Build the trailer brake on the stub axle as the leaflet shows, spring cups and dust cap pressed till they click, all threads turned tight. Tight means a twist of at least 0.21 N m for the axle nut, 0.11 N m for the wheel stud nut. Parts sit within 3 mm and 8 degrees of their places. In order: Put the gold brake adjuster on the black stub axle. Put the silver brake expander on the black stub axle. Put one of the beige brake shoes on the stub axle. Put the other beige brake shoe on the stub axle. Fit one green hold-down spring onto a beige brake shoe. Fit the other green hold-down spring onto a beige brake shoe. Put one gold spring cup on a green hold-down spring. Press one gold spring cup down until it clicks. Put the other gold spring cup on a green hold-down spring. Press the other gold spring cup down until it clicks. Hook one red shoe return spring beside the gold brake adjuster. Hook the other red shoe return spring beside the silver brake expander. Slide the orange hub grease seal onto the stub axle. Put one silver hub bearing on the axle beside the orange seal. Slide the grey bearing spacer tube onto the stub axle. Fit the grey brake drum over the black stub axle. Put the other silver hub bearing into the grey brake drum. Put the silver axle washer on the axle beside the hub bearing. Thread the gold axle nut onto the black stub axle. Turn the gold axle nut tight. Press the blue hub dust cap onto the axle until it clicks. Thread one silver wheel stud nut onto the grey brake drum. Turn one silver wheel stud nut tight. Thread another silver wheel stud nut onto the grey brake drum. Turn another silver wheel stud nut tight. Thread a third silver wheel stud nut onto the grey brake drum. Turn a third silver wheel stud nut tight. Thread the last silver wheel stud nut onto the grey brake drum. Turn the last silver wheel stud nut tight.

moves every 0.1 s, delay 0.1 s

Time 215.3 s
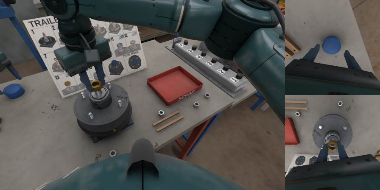C548 R467574322500600501429501430029e540527310 L361604354500600500526500597080e379537282

R500509500
R500507500
R500504500
hold
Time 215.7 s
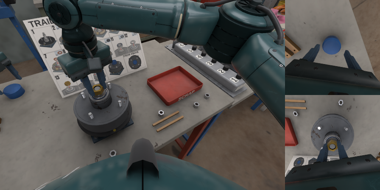C548 R467578322500600501429501430029e540530311 L361604354500600500526500597080e379537282

hold
R500501500500513500492e501495499
R500501500500527500500
R500501500500541500500
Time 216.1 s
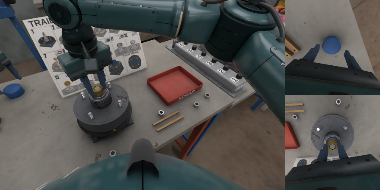C548 R467577322500600501420501440029e540528311 L361604354500600500526500597080e379537282

R499501500500552499500
R499501500500555499500e498496499
R499501500501557499500
R499501500500557499500
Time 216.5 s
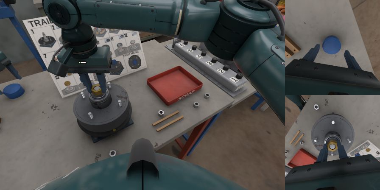C548 R467578322500600501401500513029e540528310 L361604354500600500526500597080e379537282

R499501500500558499500e499493498
R499501500500557498500
R499501500500557498500
R500501501500557499500
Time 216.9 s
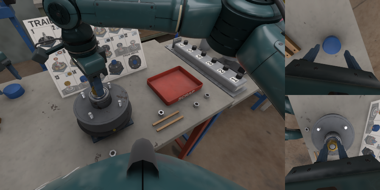C548 R466578322500600500446500584029e540525310 L361604354500600500526500597080e379537282

R500501501500557499500e498494499
R500501501500556499500
R499501501500556499500
R500501501500558499500e498493498
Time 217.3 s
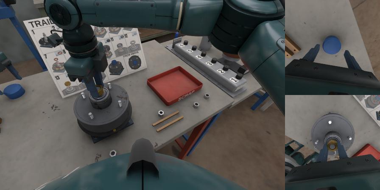C548 R467578322500600500529500596029e540524310 L361604354500600500526500597080e379537282

R500501501499558499500
R500501501499557499500e499492498
R500501501500557499500
R500501500500558499500
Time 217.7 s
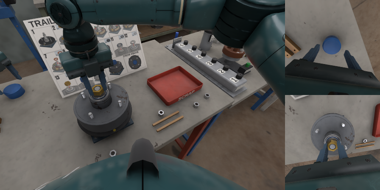C548 R467578322499600499592501539029e540520309 L361604354500600500526500597080e379537282

R500501500500556499500e499491497
R500501500500556499500
R499501500500557499500e498490496
R499501500500557499500
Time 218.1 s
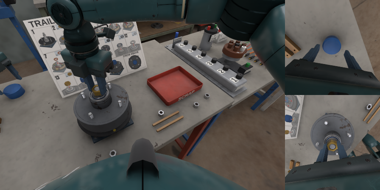C548 R467578322498600500590501455029e540517308 L361604354500600500526500597080e379537282

R499501500500558499500e496489495
R499501500500557499500
R499501500500552499500e495489494
R499501500500532500500
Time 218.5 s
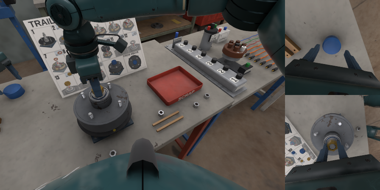C548 R467578322499600501524501403029e539512306 L361604354500600500526500597080e379537282

R499501500500511500500
hold
hold
R500500500500500500500
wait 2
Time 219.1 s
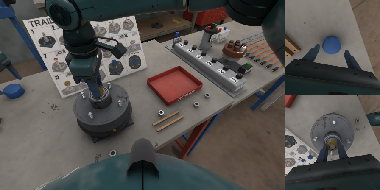C548 R467578322499600501504501400029e539509305 L361604354500600500526500597080e379537282

hold
R499500500499487500511
R499501500499472500500
R500501500500459500500
R500500500500451500500e501508503
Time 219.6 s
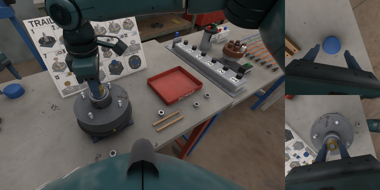C548 R467578322499600500525500403040e539512306 L361604354500600500526500597080e379537282

R500500500500447500500
R500500500500446500500
R500501500499445500500e501509503
R500500500500445500500
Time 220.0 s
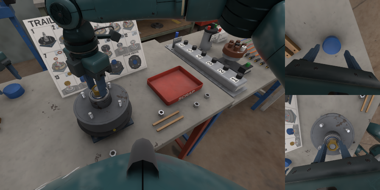C548 R467578322499600500586501449040e540516307 L361604354500600500526500597080e379537282

R500500500500445500500
R500500500499445500500e500509502
R500500500499445501500
R500500500500446501500
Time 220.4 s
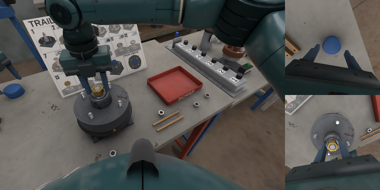C548 R467578322500600499595500530040e540520309 L361604354500600500526500597080e379537282

R500501500500446500500e499505501
R500501500500445500500
R500500500500445500500
R501500500500445500500e499505501
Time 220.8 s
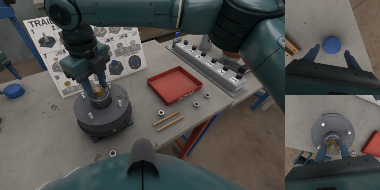C548 R467578322501600499542500591040e540523309 L361604354500600500526500597080e379537282

R500500500500446501500
R500500500499446501500e499504501
R500500500500446500500
R500500500500445500500
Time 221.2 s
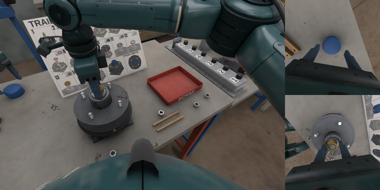C548 R467578322501600500461501592040e540525310 L361604354500600500526500597080e379537282

R500500500500445500500e499504501
R500500500500446501500
R500500500499446501500e500503501
R500500501500445500500
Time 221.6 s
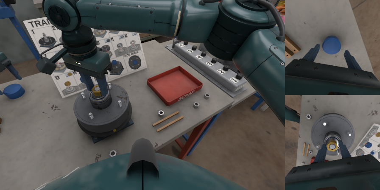C548 R467579322501600501406500533040e540528310 L361604354500600500526500597080e379537282

R500500500500445500500
R500500499500448501500e501503501
R500500500500469501500
R500500500500489500500
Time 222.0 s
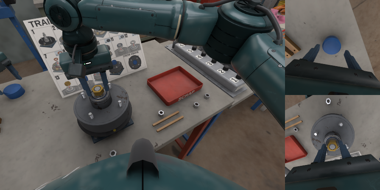C548 R467578322500600501411501454040e540529311 L361604354500600500526500597080e379537282

hold
hold
R500500500500513500482
R500500500500527500500
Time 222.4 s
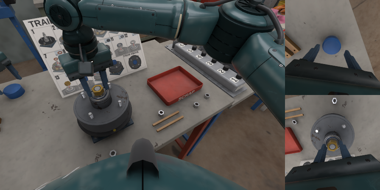C548 R467578322500600501415501448039e540529311 L361604354500600500526500597080e379537282

R500500500500540500500e500494499
R500500500500550499500
R500500500500554499500
R500500500501555499500
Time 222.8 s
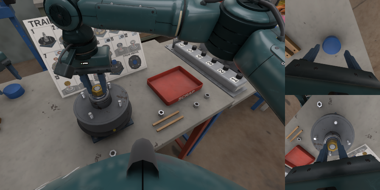C548 R467578322500600501400500510029e540527310 L361604354500600500526500597080e379537282

R500500500501555499500e499495499
R500500500500555499500
R500500500500554499500e498495499
R500500500500554499500
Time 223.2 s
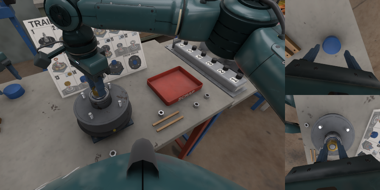C548 R467579322500600500433500574029e540527310 L361604354500600500526500597080e379537282

R500500500500555499500e499493498
R500500500500554499500
R500500500500554499500
R499500500499555499500e499493498
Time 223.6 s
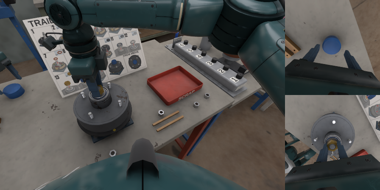C548 R467578322500600500519500598029e540523310 L361604354500600500526500597080e379537282

R499500500499556499500
R499500500500555499500
R499500500500555499500
R499500500500554500500e500492498
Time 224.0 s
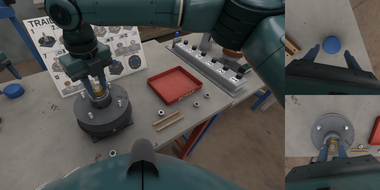C548 R467578322500600499581500559029e540521309 L361604354500600500526500597080e379537282

R499500500500554500500
R499500501500555500500
R499500501500555499500e499489496
R499500501500555499500
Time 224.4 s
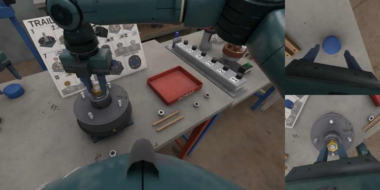C548 R467578322499600499598501481029e540518308 L361604354500600500526500597080e379537282

R499500501500555499500
R499500501501555499500e497488495
R499500501501554499500
R499500501500551499500
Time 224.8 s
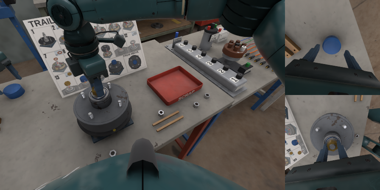C548 R467579322498600500551501414029e540514307 L361604354500600500526500597080e379537282

R499500501500533499500
hold
hold
hold
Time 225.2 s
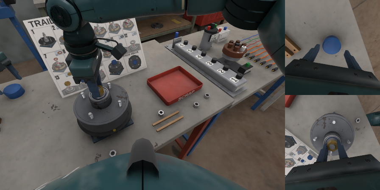C548 R467579322499600500504501400029e539511306 L361604354500600500526500597080e379537282

R500500500500500500500
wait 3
R499500500500487500511
R499500500500473500500
R500500501500460500500
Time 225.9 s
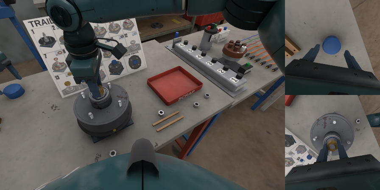C548 R467579322499600500512501401033e539512306 L361604354500600500526500597080e379537282

R500500500500450500500e501508503
R500500500500447500500
R500500500500445500500
R501500500499445500500e501509503
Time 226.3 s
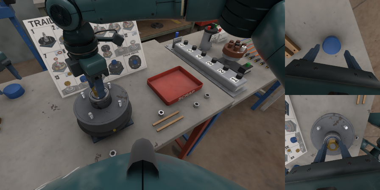C548 R466578322499600500580501440040e540517308 L361604354500600500526500597080e379537282

R501501500499446500500
R500501499500445500500
R500500500500445501500e500507502
R500500500500445501500
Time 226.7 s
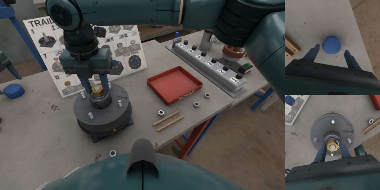C548 R467579322500600499600500508040e540520309 L361604354500600500526500597080e379537282

R500500500500445500500
R500500500500445500500e498505501
R500500500499445500500
R500500500499446500500
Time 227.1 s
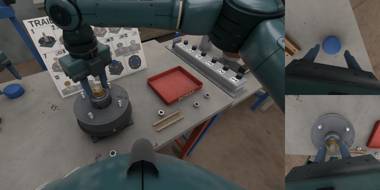C548 R467579322500600499560500580040e540523309 L361604354500600500526500597080e379537282

R500500500500446501500e500504501
R500500500500445501500
R501500500500446500500
R500501500500446500500e501502500
